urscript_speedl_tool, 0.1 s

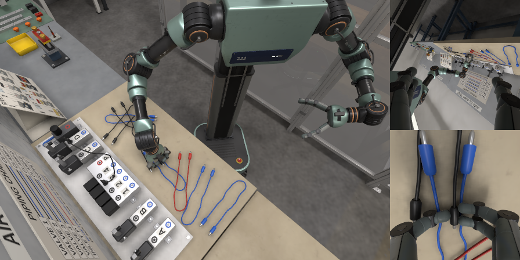R -144 959 389, 12 99 3, 70 -11 71, 11, tips 0 -16 129, 12 13 130, -12 12 131. L 465 717 486, -93 34 13, 1 36 -93, 126, tips 0 75 145, 12 -74 147, -12 -74 147. Base. Camera 1780, 2 86 51, 100 -2 0

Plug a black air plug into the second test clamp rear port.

speedl(in_tool([0.000, 0.000, 0.000, 0.00, 0.00, 0.00]), a=5) # right
rq_move(233) # right
set_thumb([0.000, 0.000, 0.000]) # right
set_index([0.000, 0.000, 0.000]) # right
set_middle([0.000, 0.000, 0.000]) # right
speedl(in_tool([0.000, 0.000, 0.000, 0.00, 0.00, 0.00]), a=5) # left
rq_move(0) # left
set_thumb([0.000, 0.000, 0.000]) # left
set_index([0.000, 0.000, 0.000]) # left
set_middle([0.000, 0.000, 0.000]) # left
set_base([0.000, 0.000, 0.00])
